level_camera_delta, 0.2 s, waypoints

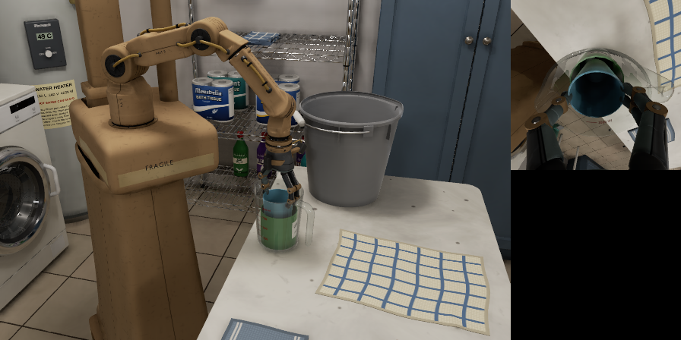R 50 563 996, 0 100 0, 72 0 -69, 64, tips 0 -39 122, 10 39 123, -10 39 123. Camera 693, 0 44 90, 100 1 0

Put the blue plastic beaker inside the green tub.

R500511501500500500485t500532492i500474496m500473496
